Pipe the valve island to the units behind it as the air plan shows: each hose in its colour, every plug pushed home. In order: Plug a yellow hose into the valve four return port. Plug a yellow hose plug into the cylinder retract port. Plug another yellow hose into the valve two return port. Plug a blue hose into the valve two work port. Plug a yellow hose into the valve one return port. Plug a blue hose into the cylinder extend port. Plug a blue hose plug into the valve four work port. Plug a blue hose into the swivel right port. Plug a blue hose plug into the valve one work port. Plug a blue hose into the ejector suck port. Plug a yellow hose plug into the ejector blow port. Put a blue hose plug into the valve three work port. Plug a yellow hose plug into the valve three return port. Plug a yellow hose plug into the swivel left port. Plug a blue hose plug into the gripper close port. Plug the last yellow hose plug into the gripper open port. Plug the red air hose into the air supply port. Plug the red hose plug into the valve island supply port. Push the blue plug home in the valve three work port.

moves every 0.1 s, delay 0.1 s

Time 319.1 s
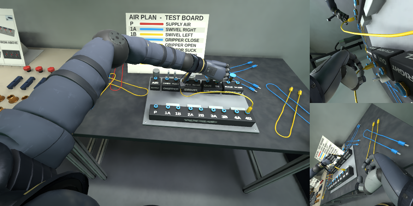C549 R639606311405513530533539586013t517527607i518567607m506543575r490540566l479539559e627587213 L577608392563542565428500570000t517462607i519448609m507457574r490460566l478461560e471550341 E526549

Lt502486491i503514490m500500497r500500497l501500497
L500503500t503481487i504518486
L500505500m500500497r500500497l501500497
L499508500m500500497r500500497l501500498
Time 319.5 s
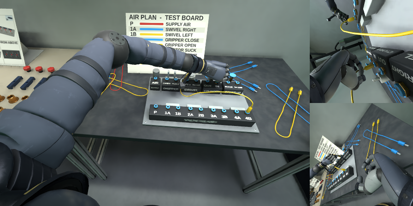C549 R639606311405513530533539586013t517527607i518567607m506543575r490540566l479539559e627587213 L577609392563542565428500570000t518460606i520450607m507457571r490460563l479461557e471550341 E526549

L499511500m500500497l500500498
L499513500m500500497r500500497l500500498
L500515500m500500497l500500498
L500515500m500500497r500499497l500499498
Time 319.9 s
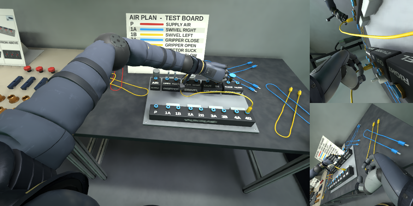C548 R640605311405513530533539586013t517527607i518567607m506543575r490540566l479539559e628587214 L577610393563541565428500570000t518460605i520450607m507457568r490460560l479461554e472552341 E526549

L500514500m500500497l500499498
L499514501499500501500
Lt503483489m500499498r499499499l500499499
Ll500499499
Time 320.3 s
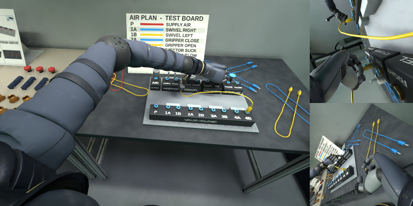C548 R640605312405513530533539586013t517527607i518567607m506543575r490540566l479539559e628587214 L577611393563541565428500570000t517460605i520450606m507457564r490459557l479460552e472553341 E526549

Lm500499499r500499499
Lm500499499r500499499l500499499
hold
Lr500499499
L499516501
L499517501
L499518500
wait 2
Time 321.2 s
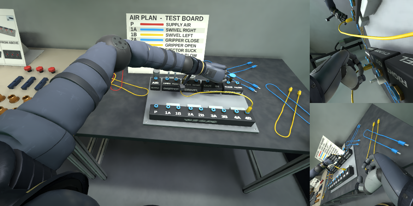C548 R640605312405513530533539586013t517527607i518567607m506543575r490540566l479539559e628587214 L578611393563541565428500570000t517460605i520450606m507455563r490457556l478458551e473553342 E526549

L499512501
L499506501
L499503501
L499501501
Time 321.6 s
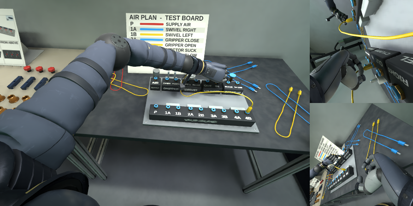C549 R639606311405513530533539586013t517527607i518567607m506543575r490540566l479539559e627587214 L577610393563542565428500570000t517460605i520450606m507455563r490457556l478458551e472552341 E526549

hold
hold
hold
L500500501
hold
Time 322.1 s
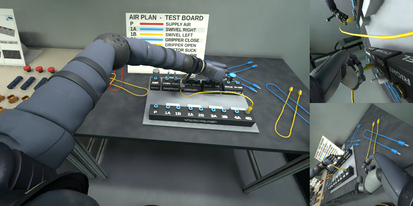C549 R639605311405513530533539586013t517527607i518567607m506543575r490540566l479539559e627587213 L577610392563542565428500570000t517460606i520450607m507455563r490457556l478458551e471551341 E526549

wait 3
Li504515489
Lt502491494i502507494m500501503r500501502l501501502
Lt500503499i499493499m500502507r500501503l501501503
Lt500511501i498484501m499501508r500501506l501502505
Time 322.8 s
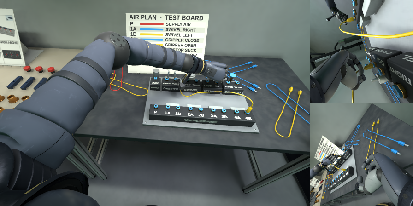C549 R639606311405513530533539586013t517527607i518567607m506543575r490540566l479539559e627587213 L577609392563542565428500570000t517460606i520450607m507455563r490458556l478458551e471551341 E526549

Lt500514503i498483502r500501505
Lt500514503m500500502
L500500499t500505500i499496500m500500502r500500502l500500502
Lt500500499i500501500m500500503r500500502
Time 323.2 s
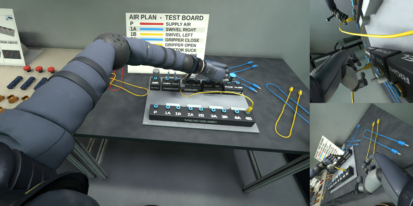C549 R639606311405513530533540586013t517527607i518567607m506543575r490540566l479539559e627587213 L577610392563542565428500570013t517473607i517433608m506456571r490459562l479460556e471551341 E526549

L499499499m500500503l500500502
L495495495i500501500r500500502l500500502
L490489490
L485480486r500500502
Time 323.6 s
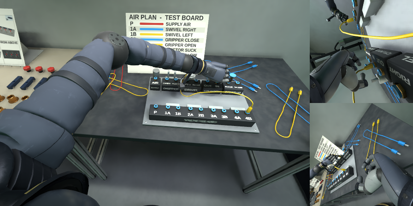C549 R639606311405513530532540586013t517527607i518567607m506543575r490540566l479539559e627587213 L576609391563542565428500570013t517473606i517433608m506457574r490459564l479460558e470550341 E526549

L481473486500499500500r500501501l500501501
L473471500501492501500
L465473515502485503500
L457479524502480504500
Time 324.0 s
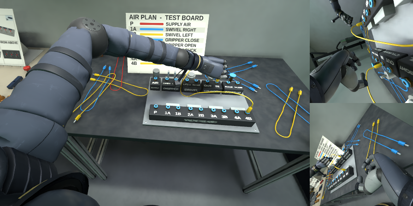C549 R639606311405513530532539586013t517527607i518567607m506543575r490540566l479539559e627587213 L568599388559542569425499566013t517473606i517433608m506457574r490460566l478461560e456543343 E526549

L452487526502477505500
L448494525501477507500
L446498523500478508500
L446501519499479509500
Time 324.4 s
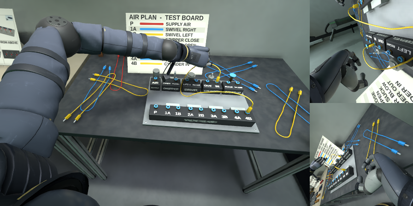C549 R639606311405513530532539586013t517527607i518567607m506543575r490540566l479539559e627587213 L546593399531544584408491539013t517473606i517433608m506457574r490460566l478461560e439543342 E526549

L445506515497479509500
L443507512495480510500
L442508508493481510500
L442508504491482510500
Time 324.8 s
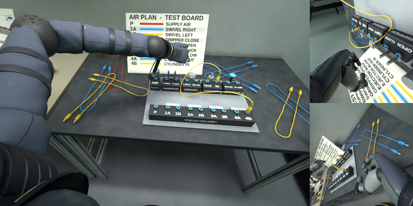C549 R639606311405513530532539586013t517527607i518567607m506543575r490540566l479539559e627587213 L521595406498549587403479510013t517473606i517433608m506457574r490460566l478461560e428541339 E526549

L442508500489484511500
L442507497487485510500
L443506493486486510500e480490489
L443506489483487509500e481491489
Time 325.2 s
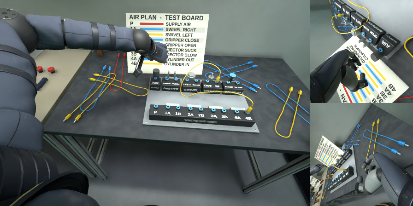C549 R639606311405513530532539586013t517527607i518567607m506543575r490540566l479539559e627587213 L495598406470559575407465491013t517473606i517433608m506457574r490460566l478461560e419537335 E526549

L443506485481489508500e477495487
L444507482480490506500e477499487
L445508478478492505500
L447508474476494503500
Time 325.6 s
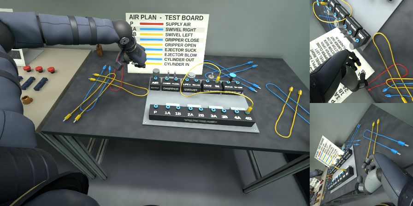C549 R639606311405513530533539586013t517527607i518567607m506543575r490540566l479539559e627587213 L469602399452571551414451487013t517473606i517433608m506457574r490460566l478461560e409535330 E526549

L449508471475495500500
L451508468474497497500
L453509465473500494500
L456511463472502490500
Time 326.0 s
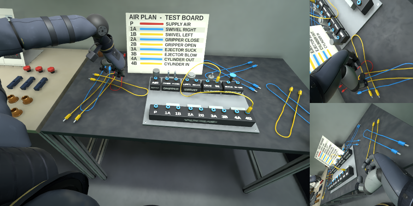C549 R639605311405513530532539586013t517527607i518567607m506543575r490540566l479539559e627587213 L447606385449584520414448500013t517473606i517433608m506457574r490460566l478461560e398539322 E526549

L459511463473504487500e482512484
L462511465475505484500
L466512468477506482500
L471514471480506482500
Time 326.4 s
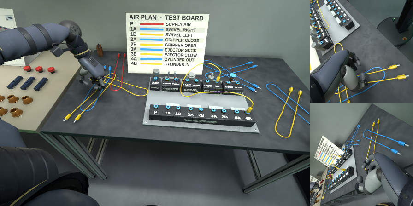C549 R639606311405513530533539586013t517527607i518567607m506543575r490540566l479539559e627587213 L430611368466593488408469522013t517473606i517433608m506457574r490460566l478461560e389545314 E526549

L477515477484506484500
L485520485490504489500
L491523491494502494500
L496520496497501498500
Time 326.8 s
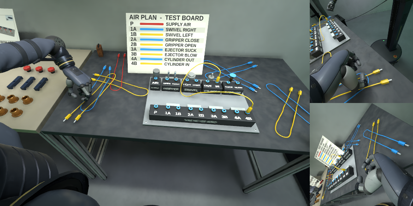C549 R639606311405513530533539586013t517527607i518567607m506543575r490540566l479539559e627587213 L421617357486593468406497534013t517473606i517433608m506457574r490460566l478461560e387550312 E526549

L499514499
L500507500
L500502500
hold
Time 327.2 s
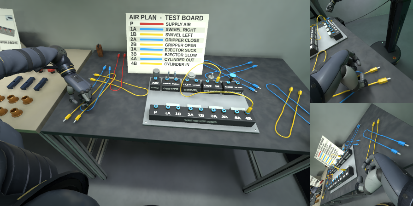C549 R639606311405513530533540586013t517527607i518567607m506543575r490540566l479539559e627587213 L420624355487593465406500535013t517473606i517433608m506457574r490460566l478461560e389551314 E526549

hold
L499504496
L497507492
L495509489e494505492
L495509489e495505492
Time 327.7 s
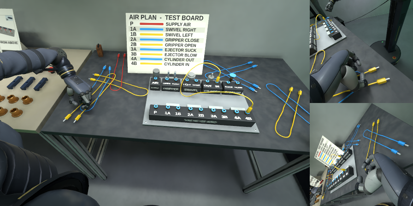C549 R639606311405513530533540586013t517527607i518567607m506543575r490540566l479539559e627587213 L419625354487593465406500535013t517473606i517433608m506457574r490460566l478461560e388551313 E526549

L497510491e497504495
L498511494e499503497
L498511496
L499510497
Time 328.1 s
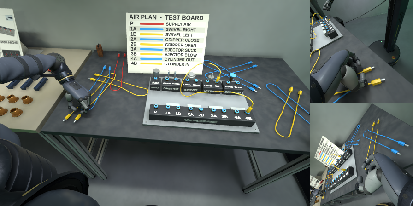C549 R639605311405513530533539586013t517527607i518567607m506543575r490540566l479539559e627587213 L418630350487593465406500535013t517473606i517433608m506457574r490460566l478461560e386553311 E526549

L500509499
L500509499
L499506498
L498504496
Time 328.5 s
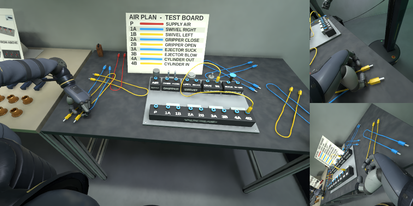C549 R639605311405513530533539586013t517527607i518567607m506543575r490540566l479539559e627587213 L418634349487593465406500535013t517473606i517433608m506457574r490460566l478461560e386554311 E526549

L498503495
L498502496
L499501498
hold
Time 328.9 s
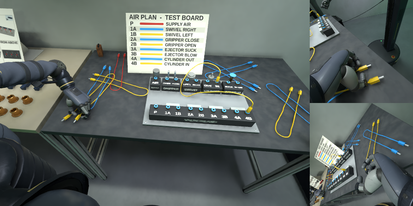C549 R639605311405513530533539586013t517527607i518567607m506543575r490540566l479539559e627587213 L417635348487593465406500535013t517473606i517433608m506457574r490460566l478461560e386554311 E526549

hold
hold
Lt500495500i500505500
hold
Li501505500
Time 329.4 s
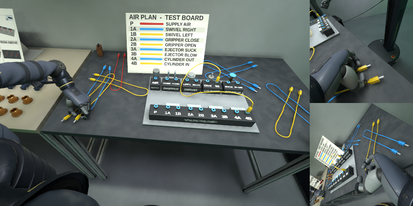C549 R639606311405513530533539586013t517527607i518567607m506543575r490540566l479539559e627587213 L417635348487593465406500535010t517471606i518436608m506457574r490460566l478461560e386554310 E526549

L500502500i501505500
Lt500498500i501505500
Lt500498500i501505500
L500500499t499497500i500505500
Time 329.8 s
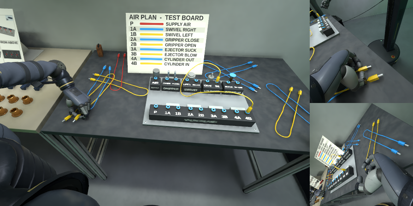C549 R639606311405513530533539586013t517527607i518567607m506543575r490540566l479539559e627587213 L417635348487593465406500535004t518468606i519441608m506457574r490460566l478461560e386554311 E526549

L500498499t500497498i500504498
L499496500t501489495i502510494m500500497r500499498l501499498
L500493500t502485493i503513492r500500497
L501489500t501491496i501509495m500500497l501499497
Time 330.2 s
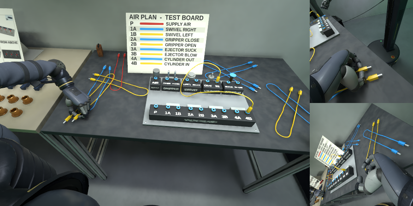C549 R639605311405513530533539586013t517527607i518567607m506543575r490540566l479539559e627587213 L417634348487593465406500535001t518467606i519444607m506457572r490460565l479461559e385554310 E526549

L503484500501500499500i501508496m500500497r500500497
L505477500503500499500m500500497r500500497l500500498
L507469499504500499500m500500497r500500497l500500498
L511460500506500498500
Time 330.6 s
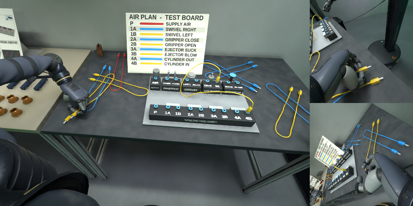C549 R639605311405513530532540586013t517527607i518567607m506543575r490540566l479539559e627587213 L418626348488594468406500535001t518466606i519444608m506457569r491460561l479460556e383553306 E526549

L516453502508500496500m500500497r500500497l500499498
L524452506511499495500
L533456511515499494500t501491495i502509495m500500497r500499497l500499498
L541463517519499493500t501492496i502508496m500499497l500499498
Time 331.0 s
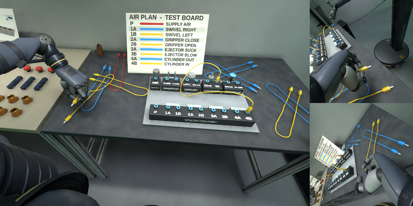C549 R639605311405513530532539586013t517527607i518567607m506543575r490540566l479539559e627587213 L427607350494598482406500534001t518466606i519444608m506456566r491460558l479459554e379552300 E526549

L545471521520498493500
L548477523521498492500t501490495i501510494r499499499l500499498
L550482524522499492500t501488494i501511493
L552485522523499492500t501487493i502513492m500499500r499498499
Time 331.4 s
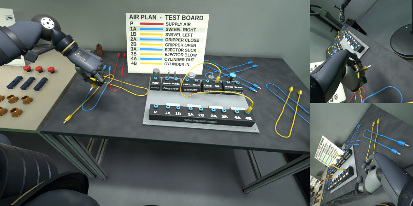C549 R639605311405513530532539586013t517527607i518567607m506543575r490540566l479539559e627587213 L447595360504599513405500532001t518466606i519444608m506456563r490459556l478458551e379551300 E526549

L554488519523498492500t501485491i503514490
L555490515523498492500t502484491i504516489
L557492509522499492500t502483490i504517488e510494513
L559494503521499493500t501483490e512492516
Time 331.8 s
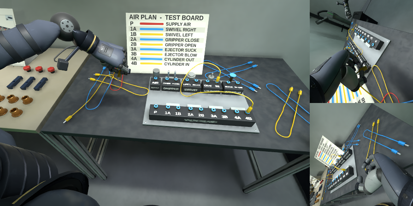C549 R639606311405513530533539586013t517527607i518567607m506543575r490540566l479539559e627587213 L471589369513589544405499530001t518465606i519444608m506455563r490457556l478458551e382550306 E526549

L560495496521498493500e515491519
L557497490519499494500
L552499486516500495500
L549501483515500496500
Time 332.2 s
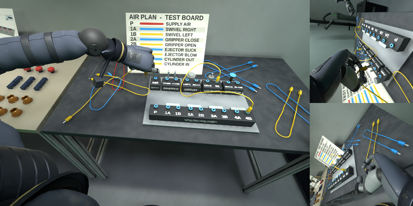C549 R639606311405513530533540586013t517527607i518567607m506543575r490540566l479539559e627587213 L495586368519571567404499528001t518466606i519444608m506455563r490457556l478458551e389546314 E526549

L550502480514500496500e531510530
L552503477514499495500e539519533
Re501500500 L554506475514499495500e547521534
Re501501500 L555508475515499495500e556524533
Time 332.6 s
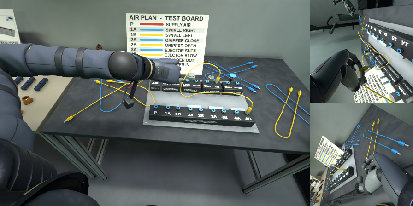C549 R639606311405513530533539586013t517527607i518567607m506543575r490540566l479539559e627587213 L517587360522555581404500526001t518466606i519444608m506455563r490457556l478458551e402549327 E526549

L554513476515499496500e561530529
L551518478513499496500e562535521
L540527484510500497500e550534511
L527534491507500498500e534531503
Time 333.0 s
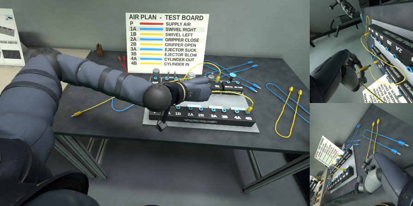C549 R639606311405513530533540586013t517527607i518567607m506543575r490540566l479539559e627587213 L540592350523537590403500525001t518466606i519444608m506455563r490457556l478458551e427561339 E526549

L516534496504500499500t501484491i504516489
L509529499502500500500t500489494i503512492m500500499r500499499
L505522500502500500500t499493496i502508494
L504515500
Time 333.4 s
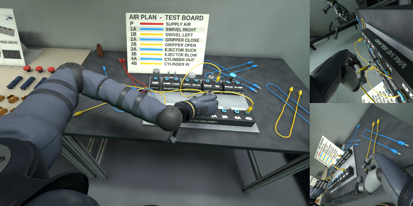C549 R639606311405513530533539586013t517527607i518567607m506543575r490540566l479539559e627587213 L547605349523532592403500525001t518466606i519444608m506455562r490457555l478458551e438573339 E526549

L502508500
Lt499493497
hold
hold
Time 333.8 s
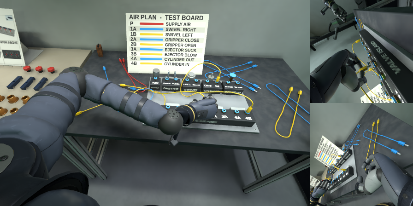C549 R639606311405513530533539586013t517527607i518567607m506543575r490540566l479539559e627587213 L547608349524531592403500525001t518466606i519444608m507455562r490457555l478458550e439576338 E526549

L501501503
L502504505500500501500
L502505503
L501505501
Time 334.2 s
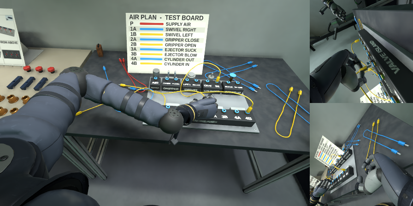C549 R639606311405513530533539586013t517527607i518567607m506543575r490540566l479539559e627587213 L548609350523531592403499525002t518466606i519444608m507455562r490457555l478458550e439576338 E526549

L500505500
L499505499
L499504497
L499503496
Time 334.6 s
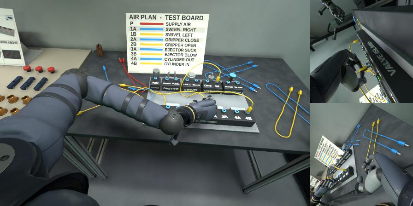C549 R639606311405513530533539586013t517527607i518567607m506543575r490540566l479539559e627587213 L548611350523531592403499525002t517466607i519444607m506455562r490457555l478458550e440577338 E526549

L499503497496500501500t501492496i501509495m500500501
L499504499493500502500t502490494i502511493r500500501
L499506500491500503500t503488493i503513492
L499507500491500503500t503486492i503514491e500491503
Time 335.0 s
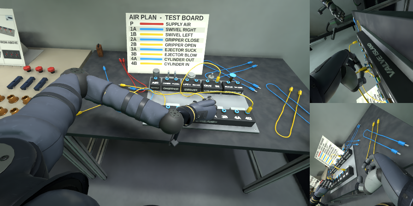C549 R639606311405513530533539586013t517527607i518567607m506543575r490540566l479539559e627587213 L548613350523537590403499525002t517466607i519444608m506455563r490457556l478458550e440577338 E526549

L499508499492500502500t503484491i504516489
L498510499493500502500t503482490i504517488
L498510499
L498510500t505483490
